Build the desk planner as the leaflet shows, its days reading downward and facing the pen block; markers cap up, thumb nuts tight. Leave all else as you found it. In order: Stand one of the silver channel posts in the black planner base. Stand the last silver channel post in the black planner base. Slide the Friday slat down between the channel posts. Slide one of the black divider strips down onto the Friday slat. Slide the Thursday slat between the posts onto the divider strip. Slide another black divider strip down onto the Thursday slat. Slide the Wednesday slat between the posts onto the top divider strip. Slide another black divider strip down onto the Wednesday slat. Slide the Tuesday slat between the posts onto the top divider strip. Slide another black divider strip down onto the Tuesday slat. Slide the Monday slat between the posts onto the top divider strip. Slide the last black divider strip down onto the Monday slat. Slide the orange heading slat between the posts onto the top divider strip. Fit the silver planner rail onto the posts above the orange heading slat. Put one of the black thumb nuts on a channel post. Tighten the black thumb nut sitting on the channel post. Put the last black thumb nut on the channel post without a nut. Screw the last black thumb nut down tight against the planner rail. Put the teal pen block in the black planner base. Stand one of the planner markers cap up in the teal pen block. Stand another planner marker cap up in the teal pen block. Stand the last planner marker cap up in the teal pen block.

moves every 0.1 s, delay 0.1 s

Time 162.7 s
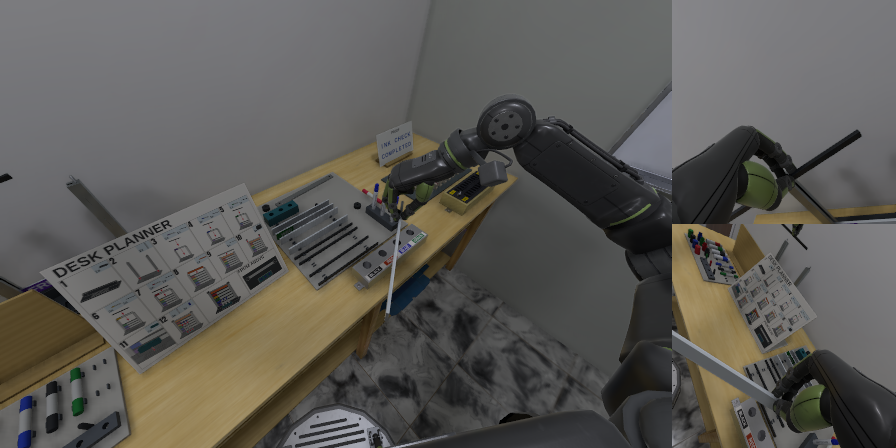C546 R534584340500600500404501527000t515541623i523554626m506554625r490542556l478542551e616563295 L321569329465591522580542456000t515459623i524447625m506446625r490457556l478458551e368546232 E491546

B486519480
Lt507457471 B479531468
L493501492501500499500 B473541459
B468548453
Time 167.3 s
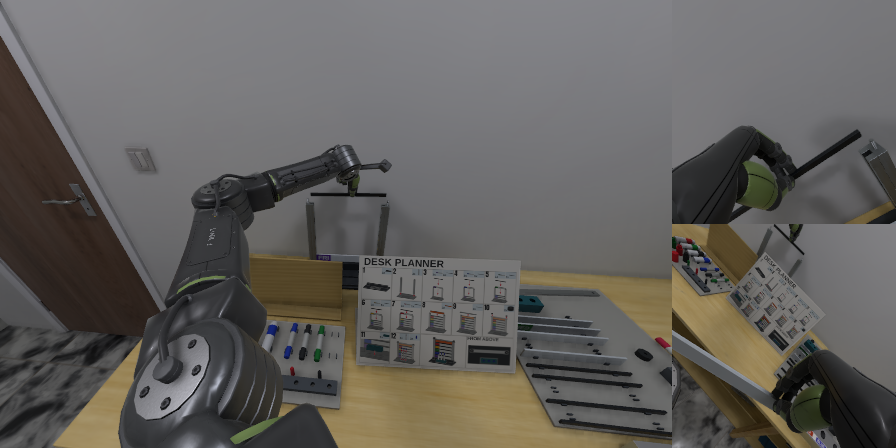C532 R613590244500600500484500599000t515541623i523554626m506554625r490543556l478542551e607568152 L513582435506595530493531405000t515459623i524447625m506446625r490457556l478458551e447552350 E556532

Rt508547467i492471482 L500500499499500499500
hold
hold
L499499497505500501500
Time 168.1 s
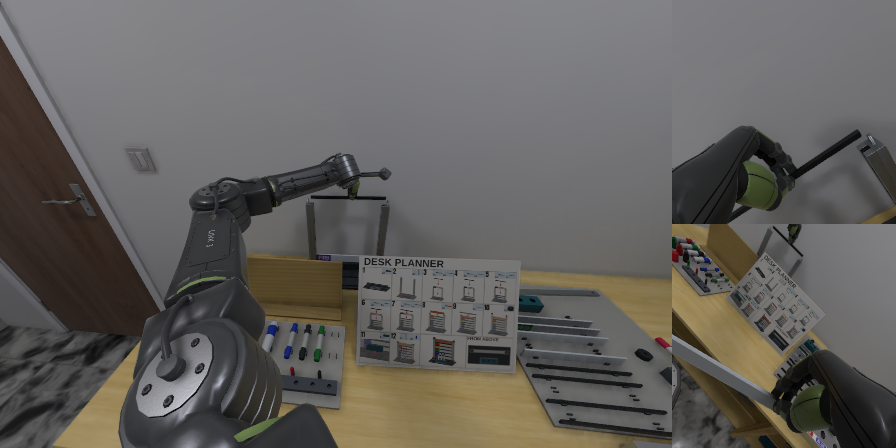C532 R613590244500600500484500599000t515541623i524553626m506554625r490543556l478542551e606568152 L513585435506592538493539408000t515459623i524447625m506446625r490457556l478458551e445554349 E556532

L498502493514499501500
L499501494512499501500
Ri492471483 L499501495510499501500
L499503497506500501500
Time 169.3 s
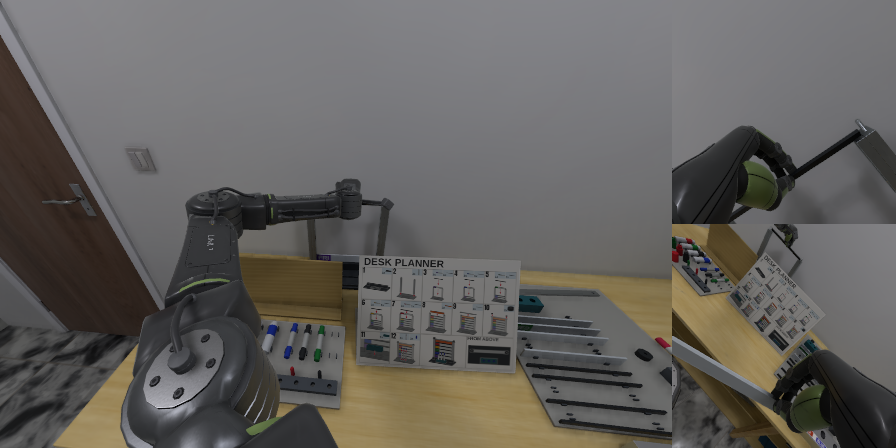C532 R613590244500600500484500599000t515541623i524553626m506554625r490543556l478542551e607568152 L514589433503579561494561421000t515459623i524447625m506446625r490457556l478458551e442557348 E556532

L498500499497500499500
L498499500493500500500
L498499502488500500500
L499499503485500501500
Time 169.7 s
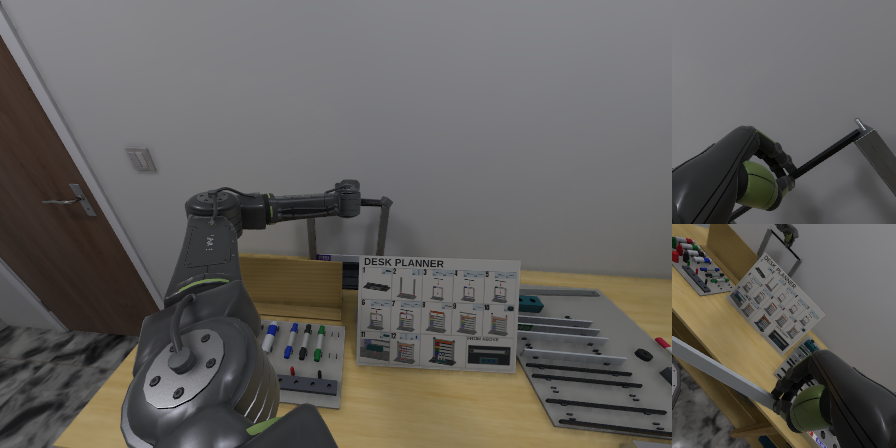C532 R613590244500600500484500599000t515541623i524553626m506554625r490543556l478542551e607568152 L513590433504582556495557418000t515459623i524447625m506446625r490457556l478458551e442557349 E556532

L499499503483500502500
L499500503482500502500
L499500503483500501500e515490504
L500499501489500500500
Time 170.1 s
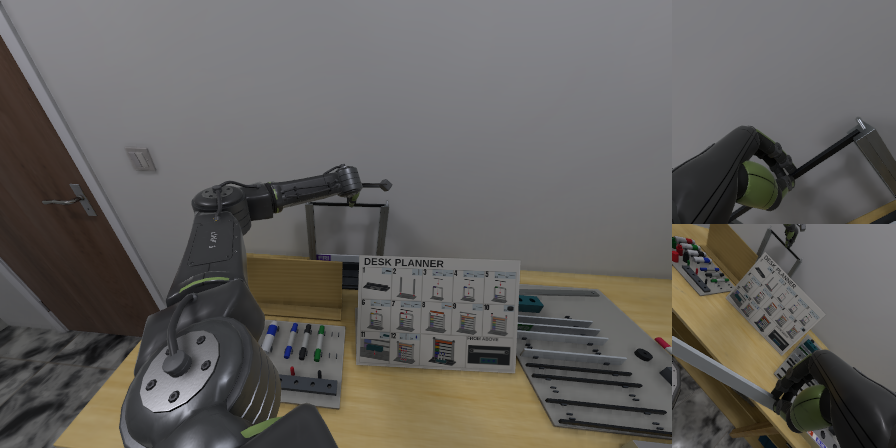C532 R613590244500600500484500599000t515541623i524553626m506554625r490543556l478542551e607568152 L513591434502594534494534406000t515459623i524447625m506446625r490457556l478458551e446554350 E556532

hold
hold
hold
hold
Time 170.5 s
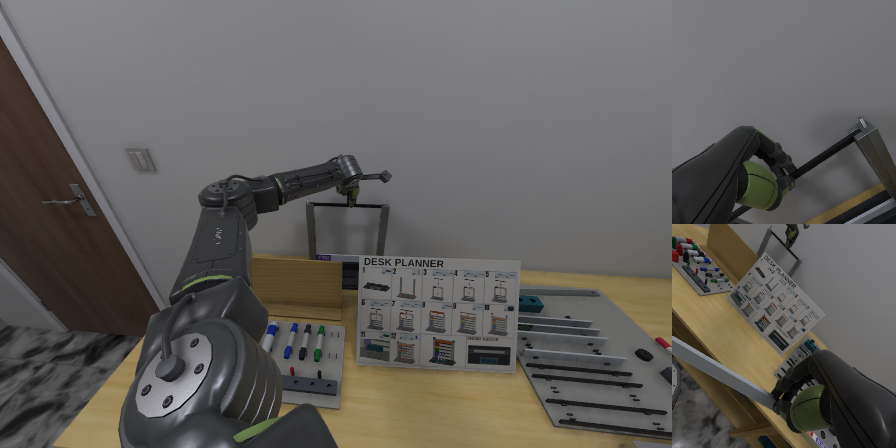C532 R613590244500600500484500599000t515541623i524553626m506554625r490543556l478542551e606568152 L513591434502597525494525403000t515459623i524447625m506446625r490457556l478458551e449552351 E556532

L500499499496500500500
L501502501491500500500
L501506501488500501500
L501512500489500501500
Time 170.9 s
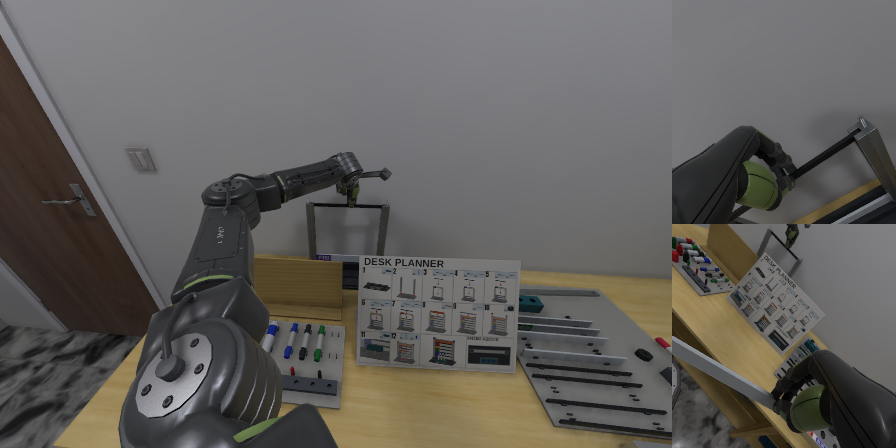C532 R613590244500600500484500599000t515541623i524553626m506554625r490543556l478542551e607568152 L513592435502598518494518402000t515459623i524447625m506446625r490457556l478458551e451552351 E556532

L500523500494500500500
L499533499
L498538499
L499539498
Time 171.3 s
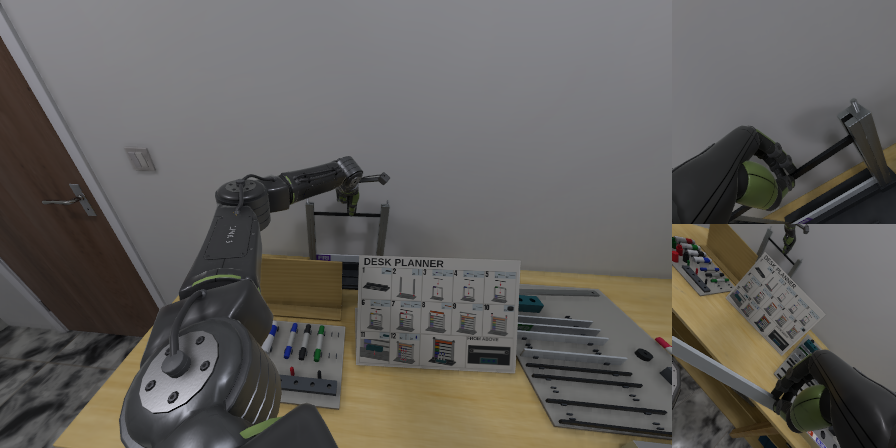C532 R613590244500600500484500599000t515541623i524553626m506554625r490543556l478542551e606568152 L513602435502600508494508400000t515459623i524447625m506446625r490457556l478458551e455553352 E556532

L500539498500500500500
L500539499
L499539499e511509503
L499538498
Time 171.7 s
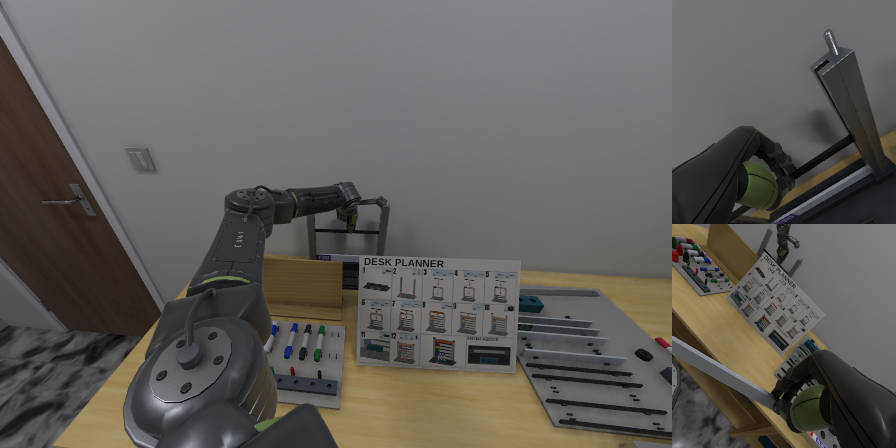C532 R613590244500600500484500599000t515541623i524553626m506554625r490543556l478542551e606568152 L513620435502600508494508400000t515459623i524447625m506446625r490457556l478458551e457558353 E556532

Rt509547467i492471482 L499537498
L499535498
L500527499
L500518499
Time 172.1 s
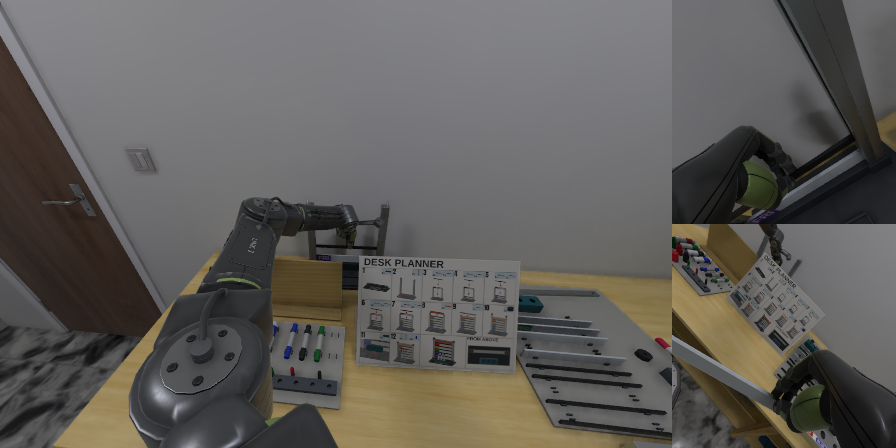C532 R613590244500600500484500599000t515540623i524553626m506554625r490543556l478542551e606569152 L513638435502600507494508400000t515459623i524447625m506446625r490457556l478458551e462564353 E556532

L500512498
L500507498
L499503499
hold
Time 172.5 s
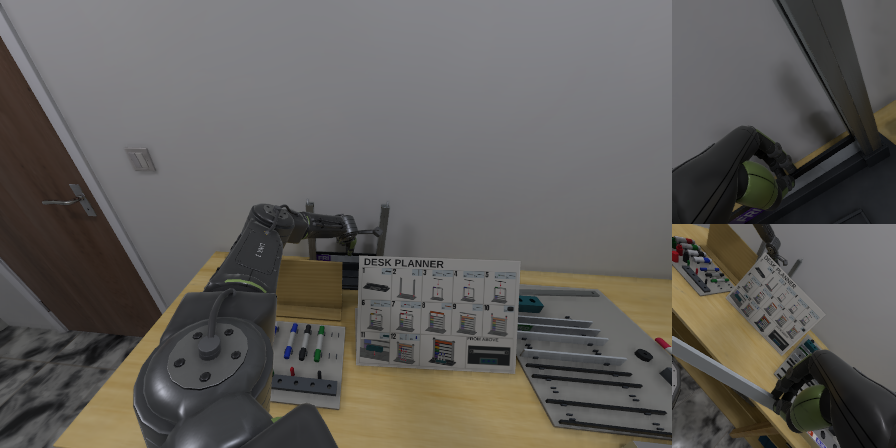C532 R613590244500600500484500599000t515540624i524553626m506554625r490543556l478542551e606569152 L513645435502600508494508400000t515459623i524447625m506446625r490457556l478458551e464567353 E556532

hold
hold
R497496506500499499500 Lt505466482i494523488m499521487
R494493514501498499500 Lt501488495i498508496m500508496
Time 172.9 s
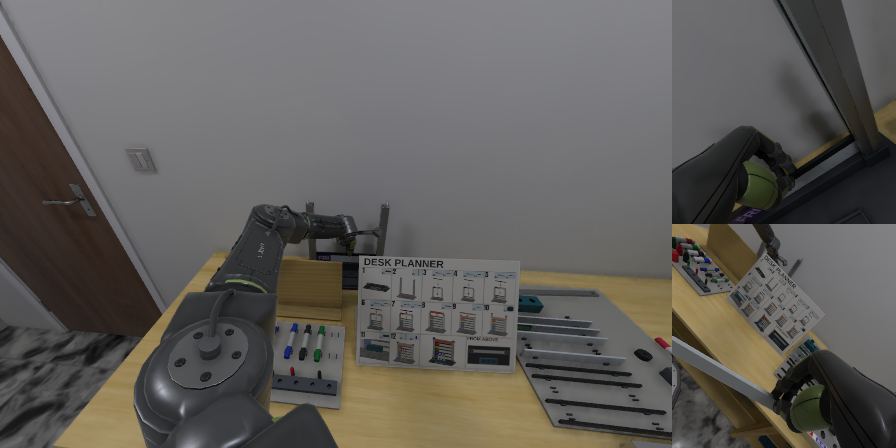C532 R613590244500600500484500599000t515540624i524553626m506554625r490543556l478542551e606569152 L513645435502600508494508400000t515459623i524447625m506446625r490457556l478458551e464567354 E556532

R491490523502496498500 Lt500501500i500499500m500499500
R488487532502494497500 Lt500503500i500497500m500497500
R485484541503493496500 Lt500504500i500495500m499495500
R483482547503493495500 L500498499t500510500i501489500m500489500r500502503l500502504
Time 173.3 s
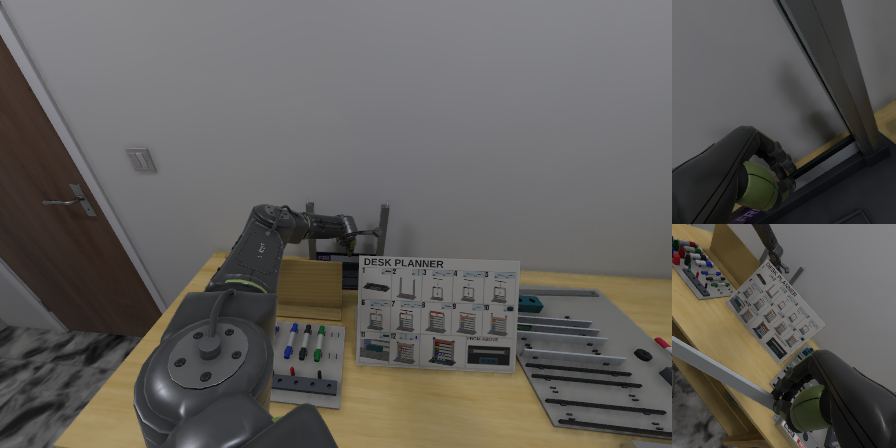C532 R610586254503600502478499598000t515540624i524553626m506554625r490543556l478542551e610569163 L513645435502600508494508400003t515462623i524445625m506444625r490457556l478458551e464567354 E556532

R482480549503492495500 L500490499t500510501i500491500m500491500r500501503l500501503
R482480549504492495500 L500481496t500506501m501495500r500502507l501502505
R482480548504492495500 L498476483r500500504
R482480548504492495500 L498477468r500500504l500500502
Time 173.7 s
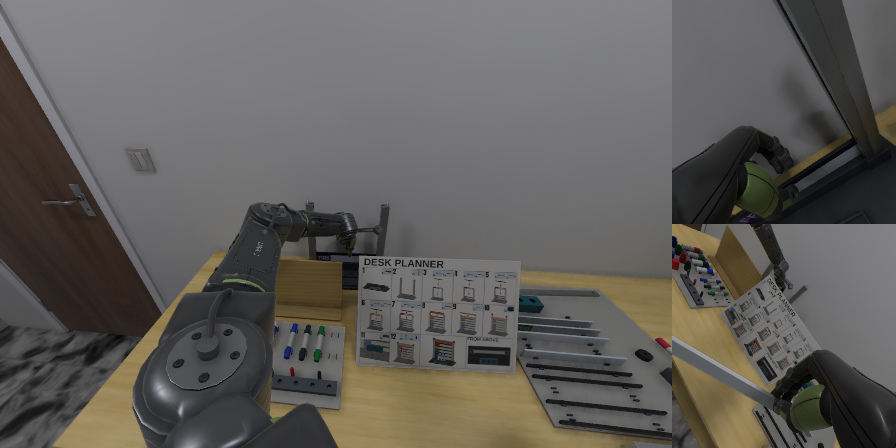C532 R603579276510599507467497594000t515540624i524553626m506554625r490543556l478542551e614565184 L513642434502600508494508400022t515472624i524435625m506435625r490459560l478460554e462565353 E556532

R482480548504491495500e494482549 L499478456501502500500r500500502l500500502
R482480548504491495500 L503477449501506501500r500500502e467489492
R483481548504492495500 L511467453502513501500
R484482547504493495500 L519457461502520502500r500501501l500500502
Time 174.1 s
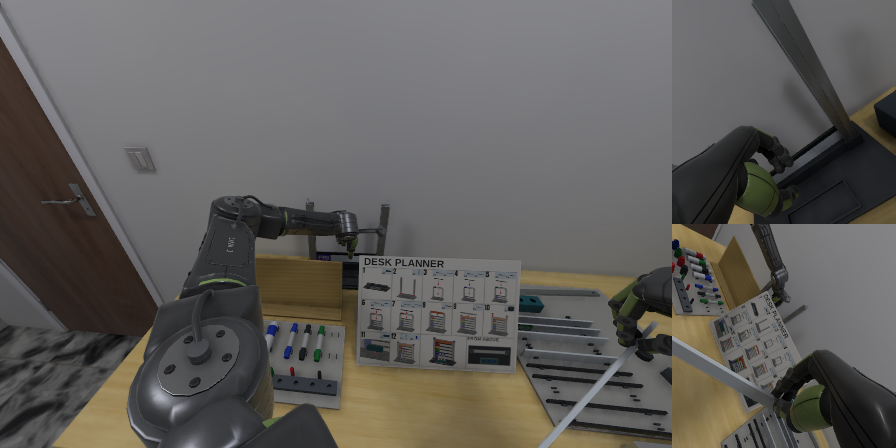C532 R595570298515598513454495589000t515540623i524553626m506554625r490543556l478542551e611558206 L514632417501600509490509401022t515472624i524434625m506435625r490459564l478461557e448560350 E556532

R486484543503493496500 L523452465503524503500r500501501
R488485536503494496500 L525449468504526502500r500501501
R491489525503496497500 L525448469504527502500l501500501
R494492515502497498500 L525447468504527503500
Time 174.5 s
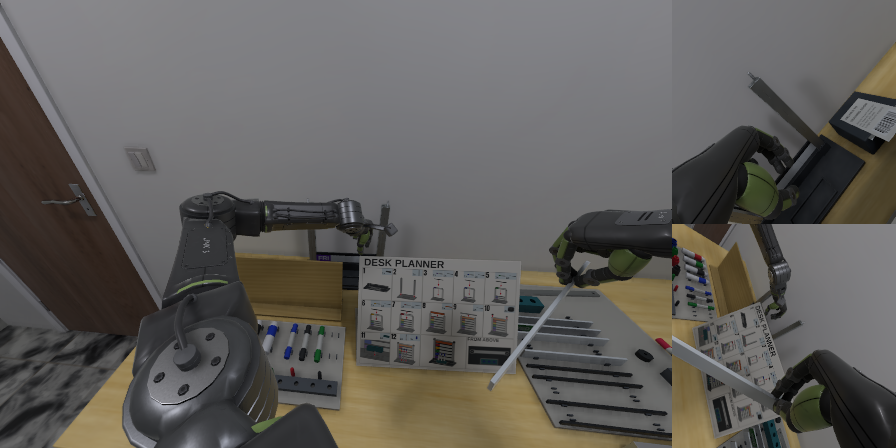C532 R589563318520596519445495583000t515540624i524553626m506554625r490543556l478542551e603551224 L523613402502599514458514410022t515472624i524434625m506435625r490460566l478461559e439558346 E556532

R497495506 L526447468504527503500
L525448468504527503500
L525450467504528502500
R500499498t510546468i491470481 L524453464504529502500
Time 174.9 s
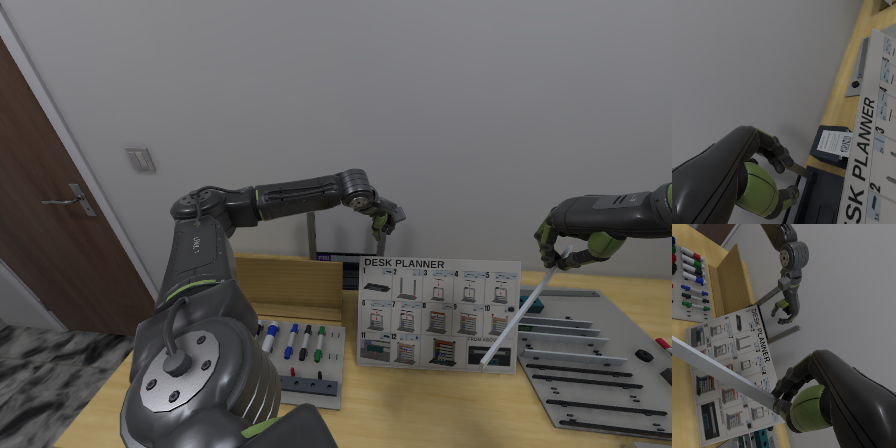C532 R588562323521595521442495582000t515540624i524553626m506554625r490543556l478542551e601550228 L534590389505598520425517436022t515472624i524434625m506435625r490460566l479461560e439555346 E556532

L523459459504530503500e513488504
L523464453505531503500e515488505
L521471448506531503500e513488504
Ri491471482 L519480444505532503500
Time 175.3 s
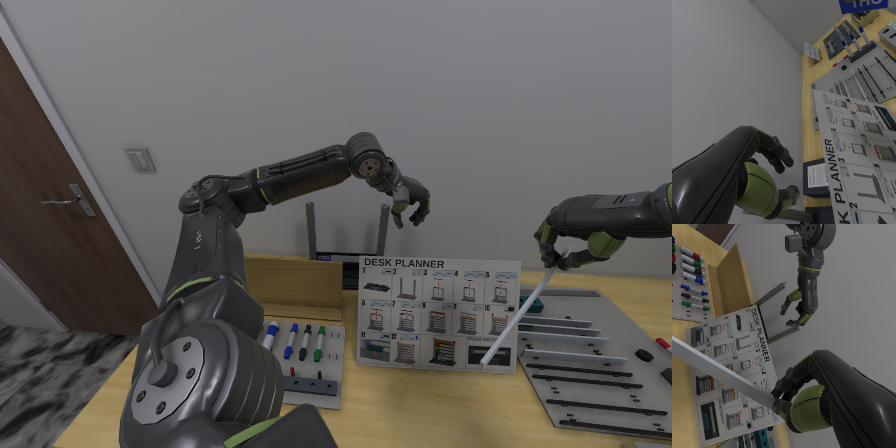C532 R588561323521595521443495582000t515540624i524553626m506554625r490543556l478542551e601550228 L544572372511597523404516476022t515472624i524434625m506435625r490460566l479461560e444551348 E556532

L518488441505532503500
L517495439505531503500
L515498438504531503500
L514499439504531503500
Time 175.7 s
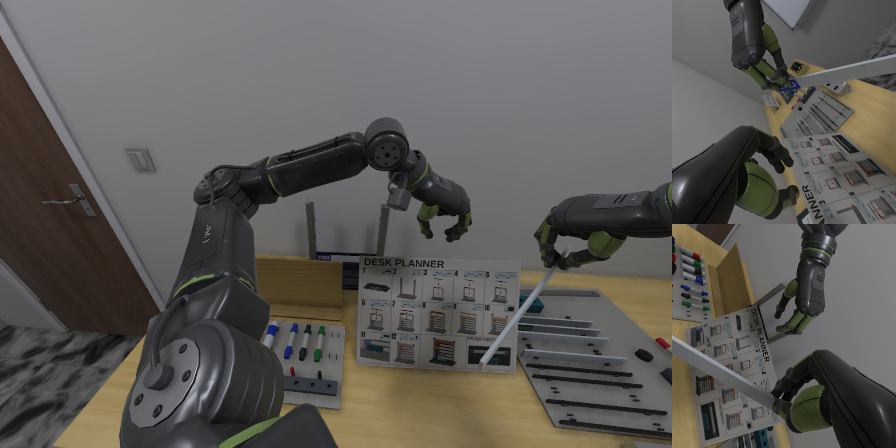C532 R588561323521595521443495582000t515540624i524553626m506554625r490543556l478542551e601550228 L553566347518595525404511524022t515472624i524434625m506435625r490460566l479461560e451546350 E556532

L515500439505530502500e528489504
L515500441504529502500e532488503
L512499448504526502500e533488501
L510499457503521502500
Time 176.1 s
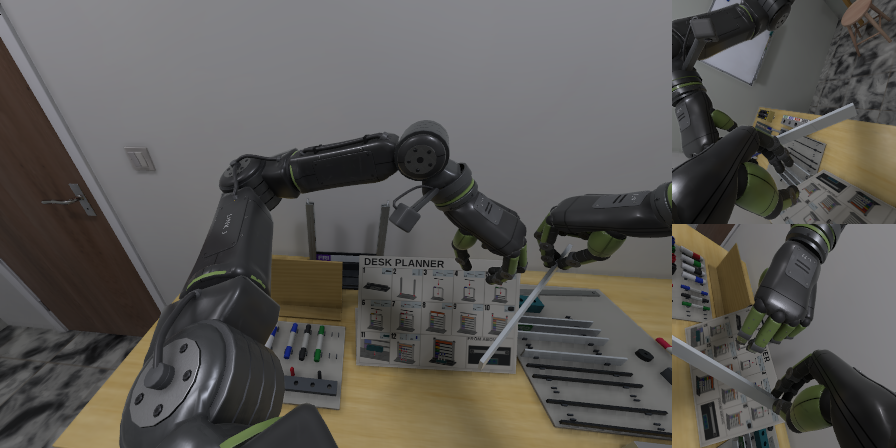C532 R588561323521595521443495582000t515540624i524553626m506554625r490543556l478542551e600549228 L560566321525594523424504565022t515472624i524434625m506435625r490460566l479461560e463541352 E556532

L507499469502515501500
L504500480501510501500
L501499490
L500499496500501500500
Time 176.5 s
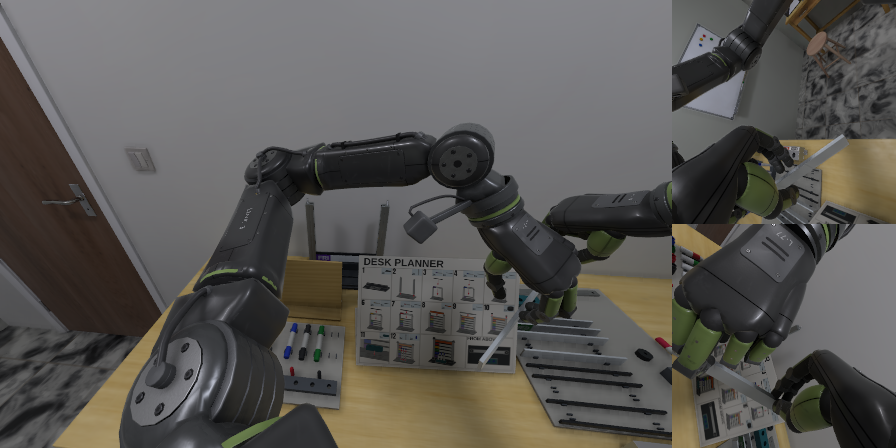C532 R587561323521595521443495582000t515540624i524553626m506554625r490543556l478542551e600549229 L563566307528594520442500582022t515472624i524434625m506435625r490460566l479461560e473539352 E556532

hold
hold
L506498500499499500500
L511498503498497499500
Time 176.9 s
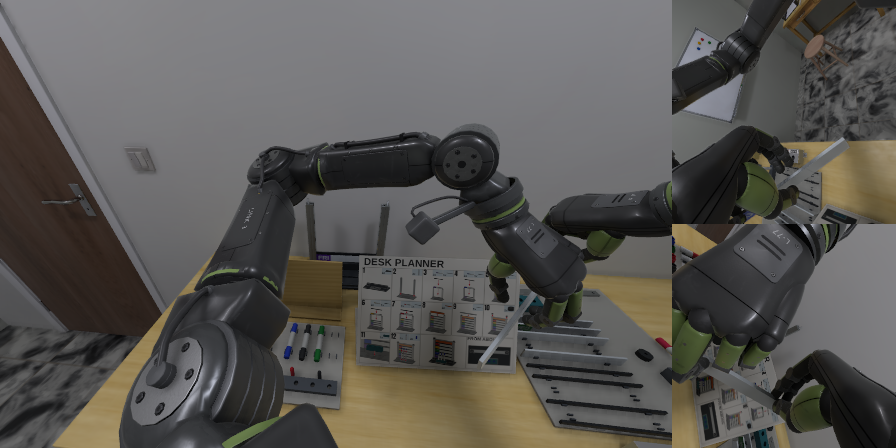C532 R587561323521595521442495582000t515540624i524553626m506554625r490543556l478542551e600549228 L563566307528594520443500582022t515472624i524434625m506435625r490460566l479461560e474538352 E556532

L512503504
L510509504500498500500
L507511502500499500500
L504509501
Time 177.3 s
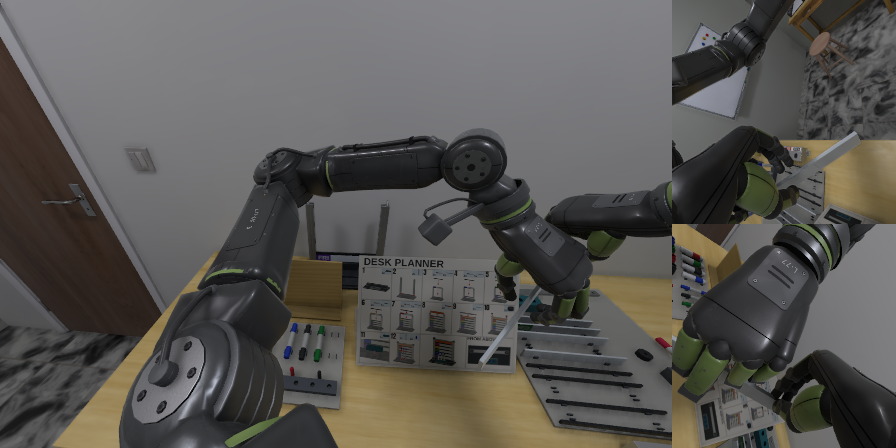C532 R587561323521595521443495582000t515540624i524553626m506554625r490543556l478542551e600549229 L568568309528594519441501580022t515472624i524434625m506435625r490460566l479461560e477539352 E556532

L502505500
hold
hold
Lt500495500i500505500m500504500
hold
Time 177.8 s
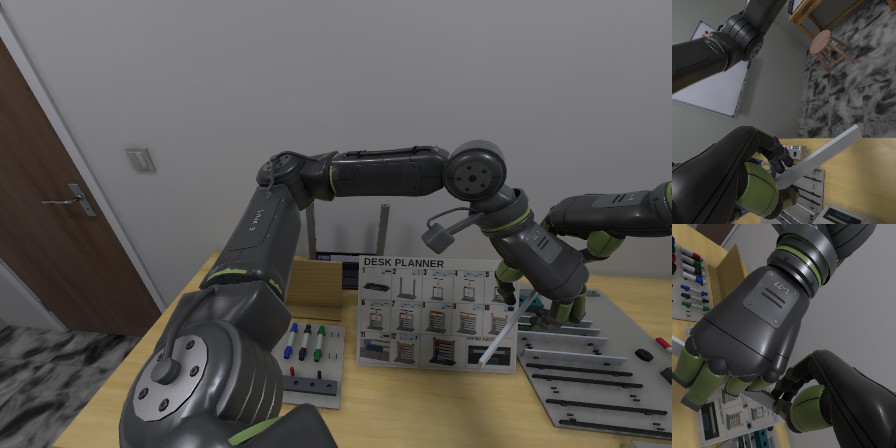C532 R587561323521595521442495582000t515540624i524553626m506554625r490543556l478542551e600549228 L569571309528594519440502580022t515472624i524434625m506435625r490460566l479461560e477541352 E556532

Li500505500m500504500
Lt500496500i500505500m500504500
Lt500496500i500505500m500504500
Lt500496500i500505500m500504500
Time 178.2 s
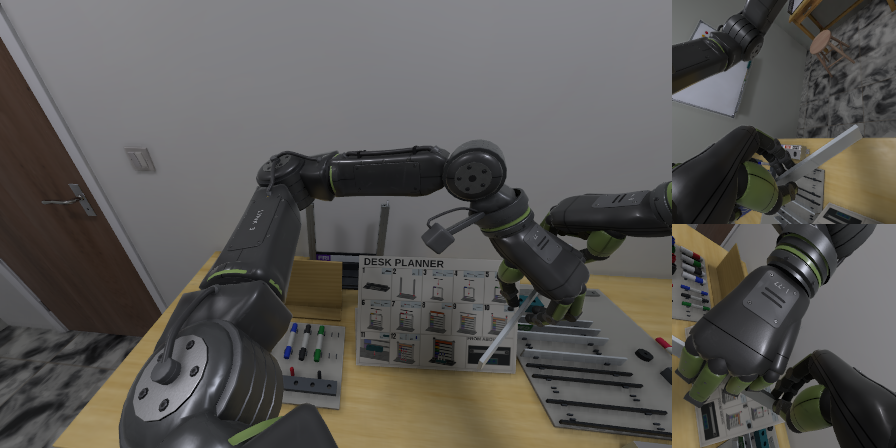C532 R587561323521595521442495582000t515540624i524553626m506554625r490543556l478542551e600549228 L569571309528594519441502580011t515467624i524440625m506440625r490460566l479461560e477541352 E556532

Lt500496500i500505500m500504500
Lt500496500i500505500m500504500
Lt499500500i500502500m500505500
Li499500499m500505500
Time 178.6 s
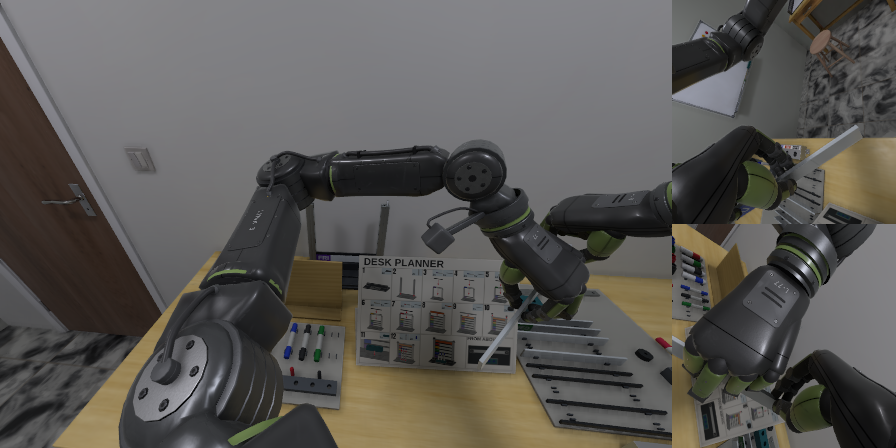C532 R587561323521595521442495582000t515540624i524553626m506554625r490543556l478542551e600549228 L569571309528594519441502580003t515463625i524446626m506445625r490460566l479461560e477541352 E556532

Lt501492497i498505498m500502498l500500499
Lt502483494i498508497m499503497r500500497l500500497
Lt502478492i498510497m499506496
Lr500500497l501500497
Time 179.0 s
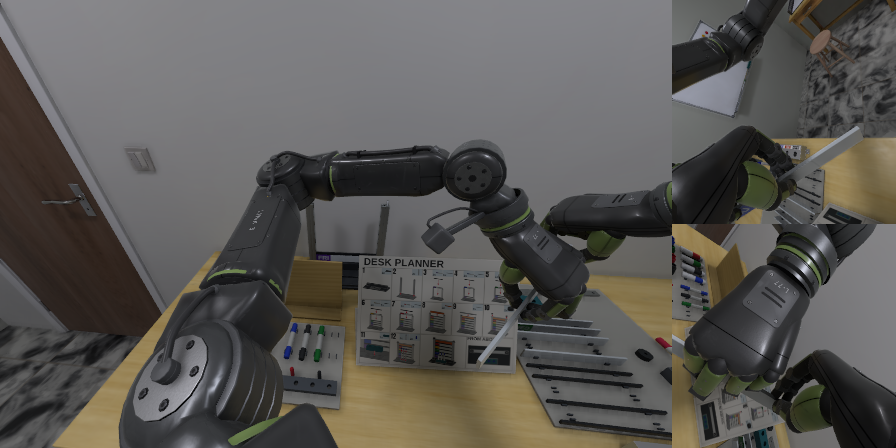C532 R587561323521595521443495582000t515540624i524553626m506554625r490543556l478542551e600549228 L569571309528594519441502580001t515463624i524447625m507446625r490460565l479461559e477541352 E556532

Lt502481493i497510496r500500497l501499498
Li497511495m499507496r500500497l501499498
Lr500500497l500500498
Rt506537479i493477487m499481489 Lt503476490i497513494m499510495r500500497l500500498
Rt502514495i498492497m499493497 Lt506461478i495521490m499517490r500499498l500500498
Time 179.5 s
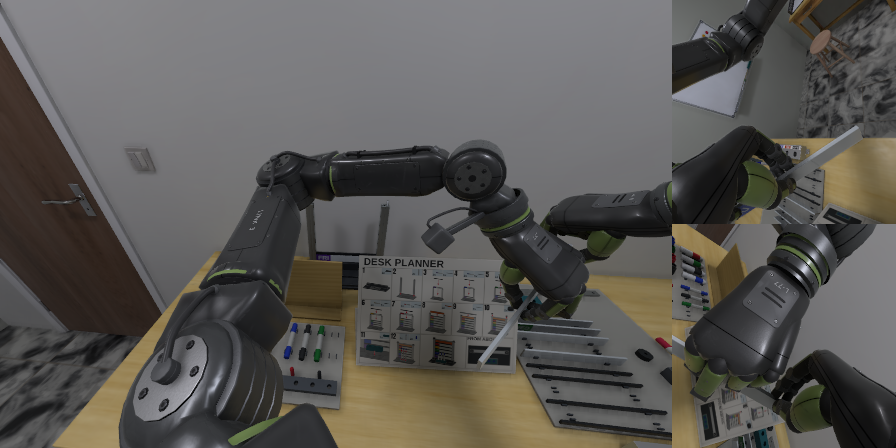C532 R587561323521595521442495582000t515540624i524553626m506554625r490543556l478542551e600549228 L569571309528594519440502580000t515462624i524447625m506446624r490460560l479460554e477541352 E556532

Rt500499500i500501500m500501500 Lt509451464i493527484m498523484l500499498
Rt500497500i500503500m501503500 Lt509451464i493528483r499499499
Rt500496500i500505500m501505500 Lt509451464i493529483m498523484r499499498l500499499
Rt500496500i500506500m500505500r500498504l500499502 Ll500499499
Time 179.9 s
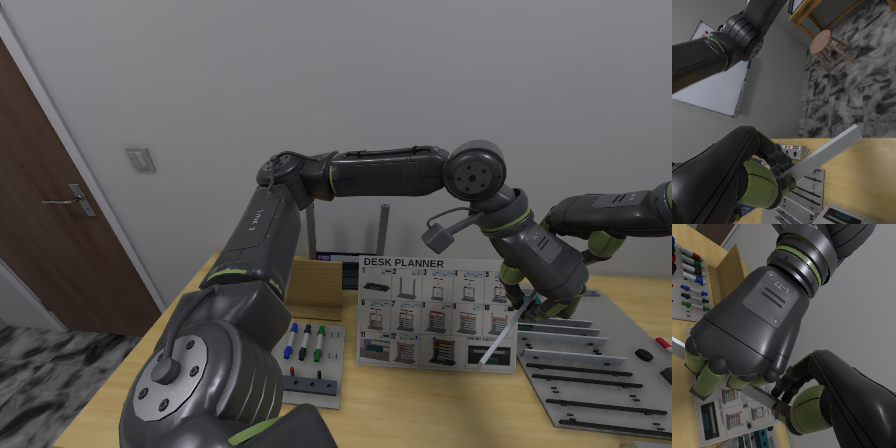C532 R587561323521595521443495582004t515537624i524555626m506556625r490543556l478542551e600549228 L569571310528594519440502580000t515460624i524447625m507447624r490459558l479459552e477541352 E556532

Rt500496500i499504500m500503500r500499503l500498505 Li492529483r500499499l500499499
Rt500499500r500498507l501498505
Rr500499504l501498503
Rl501499503 Lt508452465m498524484r500499499
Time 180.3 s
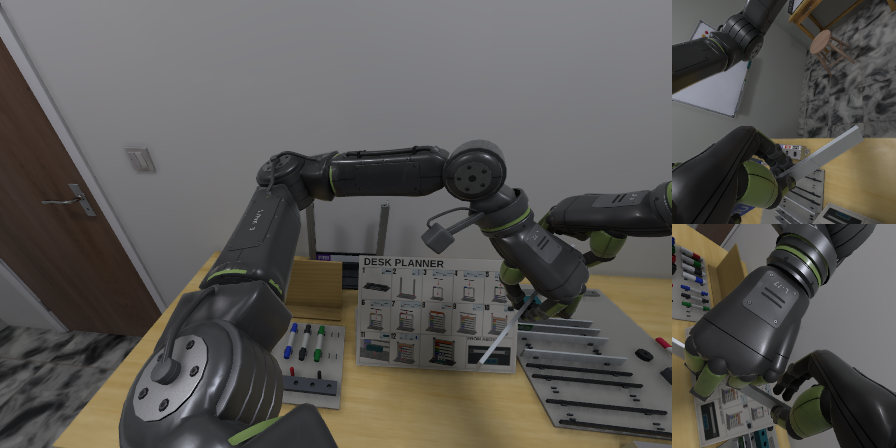C532 R587561323521595521443495582012t515533624i524560626m506560625r490541561l479539556e600549228 L569571309528594519440502580000t515460624i524447626m506447624r490458557l478458551e477541352 E556532

Rr500500502l500500502
hold
R500498498r500500502l500500501
R501492499r500500502l500500501
R503485500
R507480498
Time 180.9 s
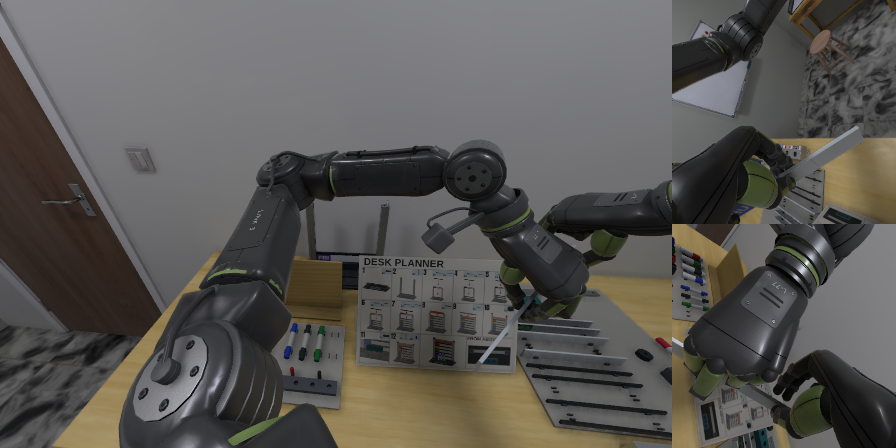C532 R588560323521595521442495582011t515534624i523560626m506560625r490540565l479539559e600549229 L569571309528594519441502580000t515460624i524447626m506447624r490457556l478458551e477541352 E556532

R512478495
R518481487
R522487479 L499499499
R521492479 L497500505500496499500
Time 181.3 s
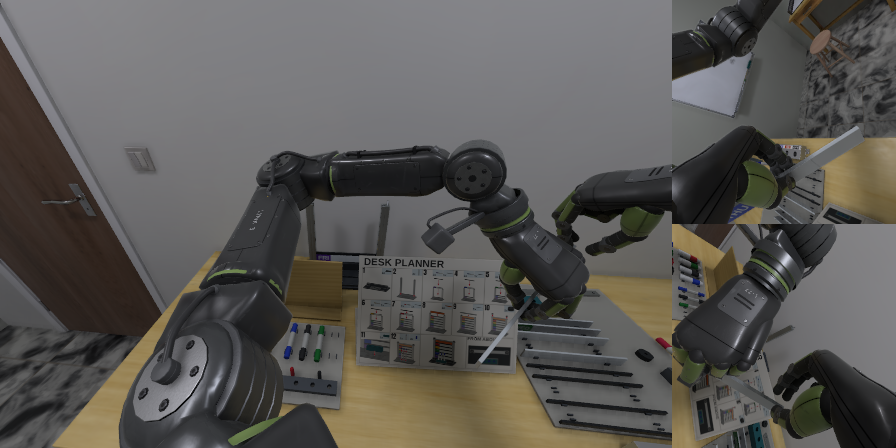C532 R593552321521595521442495582011t515534624i523560626m506560625r490540566l478539559e599544228 L569571309528594519440502580000t515460624i524447626m506447624r490457556l478458551e478541352 E556532

R514495485 L494500512499492498500
R505497493 L488501523498487497500e473504501
L483502533498482496500
L478502544498476494500i492530482r500499500
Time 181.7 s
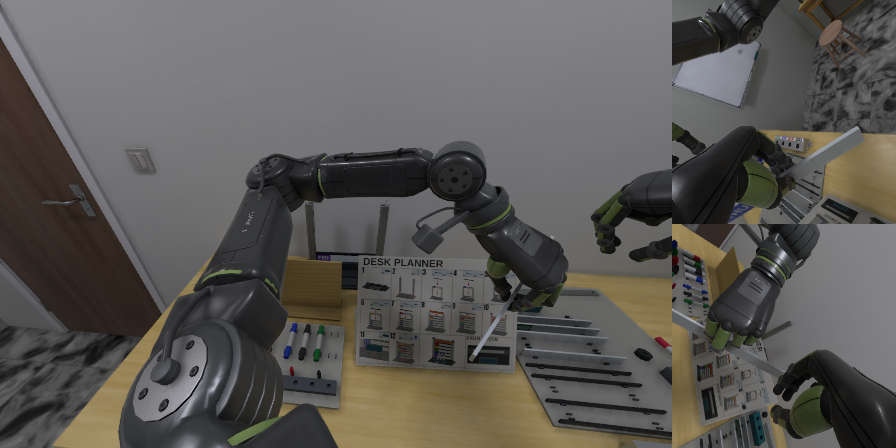C532 R599550316521595521442495582011t515534624i523560626m506560625r490540566l478539559e601544225 L566572316528594520432505573000t515460624i524447626m506447625r490457556l478458551e470542353 E556532

L476504550497472493500
L475504553496469493500
R501499497 L475504554497469493500
L475503555497469492500
